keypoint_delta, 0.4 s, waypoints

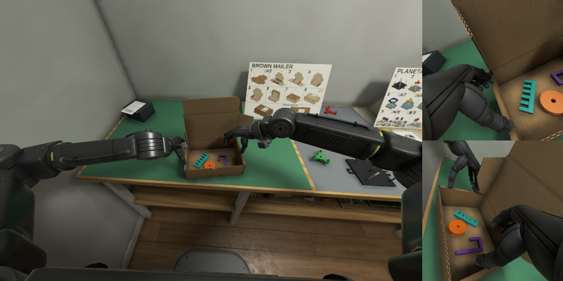R 85 416 350, -22 97 -7, -76 -13 63, 54, tips 13 6 105, 18 73 105, 3 73 106, -11 74 102, -24 75 92. L -107 445 344, 32 95 3, 14 -2 -99, 72, tips 15 3 104, 19 -81 105, 4 -81 106, -11 -81 102, -23 -79 90. Base. Head 2 47. Camera 529, 0 73 68, 100 0 0

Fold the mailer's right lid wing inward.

R585493523441487478471481515t500500500i500500500m500500500r500500500l500499500 L503518499498501505498500496t496498500i497501500m500500500r500501500l500498499 B500500500
